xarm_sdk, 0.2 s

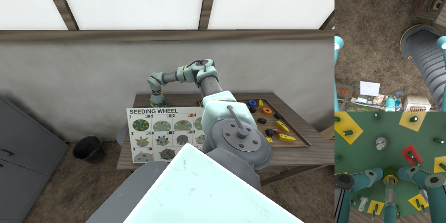R 497 -465 862, -2 -1 -100, 48 88 -2, 26, tips 0 -21 147, 18 11 146, -18 10 147. L 496 189 1209, 0 0 -100, 0 -100 0, 142, tips 0 82 147, 71 -41 147, -71 -41 147. Base. Head -50 46. Camera 78 -63 1443, 44 -53 -72, -77 -64 0
right.set_servo_cartesian([496.9, -464.7, 861.8, -179.0, -0.8, 151.3])
right.set_gripper_position(157)
right.move_thumb(0.0, -21.2, 146.6)
right.move_index(18.4, 10.7, 146.4)
right.move_middle(-18.2, 10.2, 146.9)
left.set_servo_cartesian([496.5, 188.7, 1208.8, -180.0, 0.1, 0.0])
left.set_gripper_position(850)
left.move_thumb(0.0, 82.0, 146.6)
left.move_index(71.1, -41.1, 146.5)
left.move_middle(-71.1, -41.0, 146.5)
base.move(0.0, 0.0, 0.0)
head.move(-50.0, 46.0)

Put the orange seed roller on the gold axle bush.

right.set_servo_cartesian([497.5, -465.0, 898.9, -179.0, -0.8, 151.3])
right.set_gripper_position(158)
right.move_thumb(0.0, -20.5, 146.6)
right.move_index(17.5, 10.0, 146.3)
right.move_middle(-17.6, 9.8, 146.8)
left.set_servo_cartesian([496.5, 188.8, 1208.8, -180.0, 0.0, 0.0])
base.move(0.0, -0.1, 0.0)
